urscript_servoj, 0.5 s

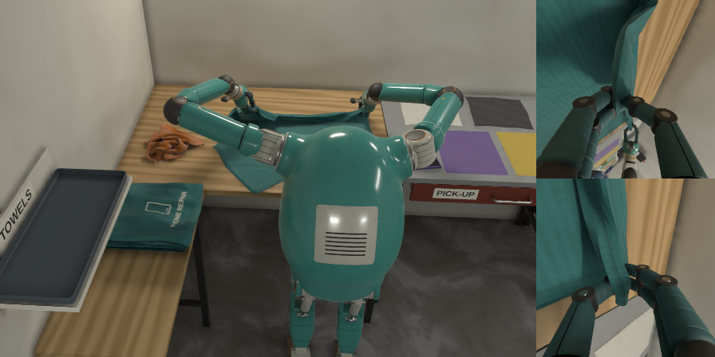R joints 110 59 -88 94 54 -53 70, 697 -145 855, 66 9 -75, 74 9 66, 0, tips 0 -6 146, 12 4 146, -12 6 147. L joints 81 105 -59 113 107 -36 -161, 561 325 936, 56 -40 -73, 79 0 61, 0, tips 0 1 144, 12 -5 147, -12 -2 147. Torso joints 385. Base. Camera -1302 175 2074, 77 4 -63, 5 -100 0
servoj([1.9153, 1.0371, -1.5440, 1.6437, 0.9421, -0.9255, 1.2134]) # right
rq_move(255) # right
set_thumb([0.000, -0.006, 0.146]) # right
set_index([0.012, 0.004, 0.146]) # right
set_middle([-0.012, 0.006, 0.147]) # right
servoj([1.4208, 1.8402, -1.0334, 1.9715, 1.8675, -0.6362, -2.8058]) # left
rq_move(255) # left
set_thumb([0.000, 0.001, 0.144]) # left
set_index([0.012, -0.005, 0.147]) # left
set_middle([-0.012, -0.002, 0.147]) # left
set_torso([0.385])
set_base([0.000, 0.000, 0.0000])

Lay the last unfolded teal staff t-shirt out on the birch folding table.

servoj([1.8964, 1.0540, -1.5560, 1.6993, 0.8943, -0.9307, 1.2686]) # right
set_thumb([0.000, 0.020, 0.130]) # right
set_index([0.012, -0.016, 0.135]) # right
set_middle([-0.012, -0.016, 0.136]) # right
servoj([1.3077, 1.9191, -1.0949, 2.1247, 1.7916, -0.4690, -2.8378]) # left
rq_move(254) # left
set_thumb([0.000, -0.021, 0.130]) # left
set_index([0.012, 0.014, 0.136]) # left
set_middle([-0.012, 0.018, 0.135]) # left
